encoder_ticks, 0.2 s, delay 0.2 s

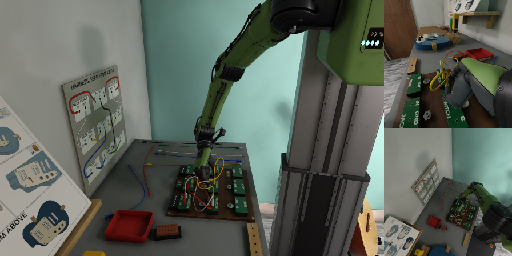R joints -58 31 54 56 67, -45 -369 861, 24 51 -83, 92 -38 3, 0, tips 17 35 106, 19 54 110, 7 45 63, -10 43 55. Torso joints 913. Base. Camera 725 -216 1412, -88 -27 -38, -29 96 -2
1384,2396,2662,2688,2811,0,17,35,106,19,54,110,7,45,63,-10,43,55,913,0,0,2048

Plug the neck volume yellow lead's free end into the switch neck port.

1397,2390,2643,2691,2814,0,19,46,101,22,41,101,7,45,63,-10,43,55,913,0,0,2048
